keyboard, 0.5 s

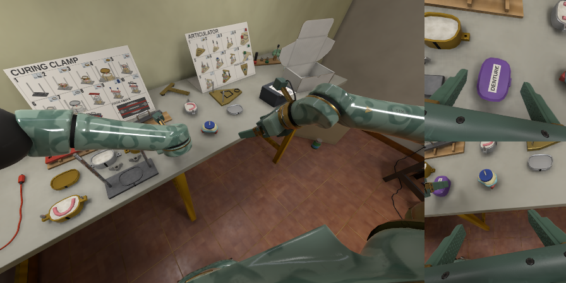R 135 355 369, -45 75 49, 74 0 67, 100. L -154 464 389, -28 77 58, 90 1 43, 86. Base. Camera 519, 0 76 65, 100 0 0

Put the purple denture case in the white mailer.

L> a8 f30 w15 x2
